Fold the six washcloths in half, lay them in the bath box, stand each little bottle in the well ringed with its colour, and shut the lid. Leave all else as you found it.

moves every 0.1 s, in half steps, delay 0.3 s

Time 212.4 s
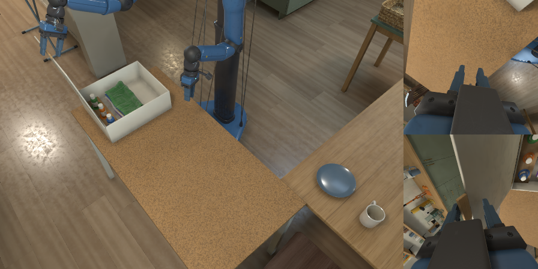C553 R335718520467583455565555553054e404705599 L479786517489597476542526587030e536761585

R521500518501500498500
R521500518
R520500517503500497500
R520500514
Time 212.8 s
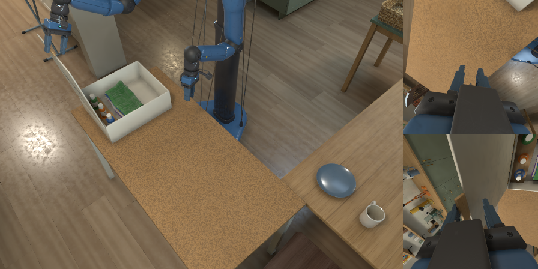C553 R339718523468583455565554553055e405710600 L479786517489597476542526587030e536761585

R517498511
R512498510
R509498508
R506500505501500498500
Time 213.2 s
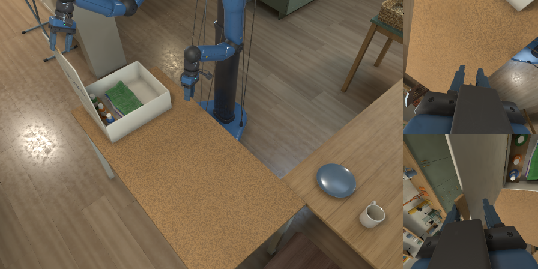C553 R344718527469584456566552554054e407713602 L479786517489597476542526587030e536761585

hold
hold
hold
R508498506500500500497
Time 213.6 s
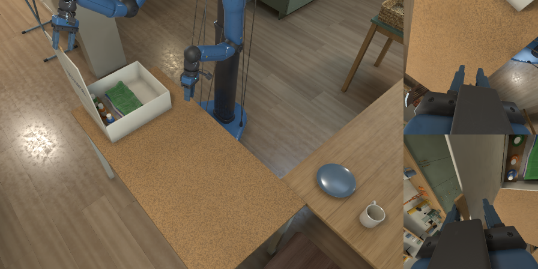C553 R346718529469585457566552554055e408715602 L479786517489597476542526587030e536761585

R517498514499500502497
R526498519497498500500
R533500526
R538500532497500500497
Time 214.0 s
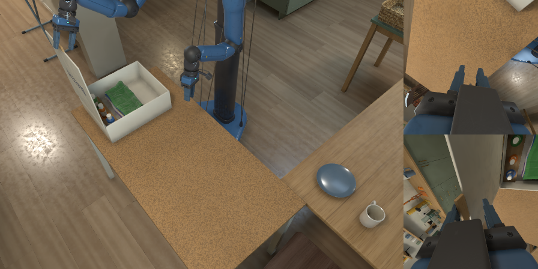C553 R347718530469585457566552554054e408716602 L479786517489597476542526587030e536761585

R542502533497500500500
R544506535496498502497
R544506535495498503500
R543508536495498503497
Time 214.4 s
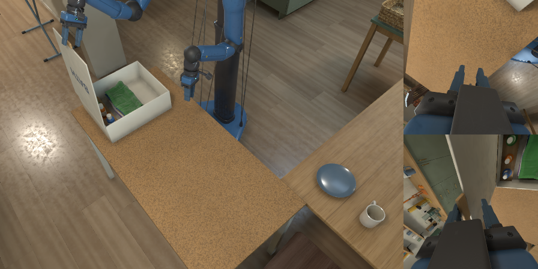C553 R355718536469583454566553553049e411722605 L479786517489597476542526587030e536761585

R541510535496498505500
R542514533496500505497
R542516533496500502500
R541516532496498502500
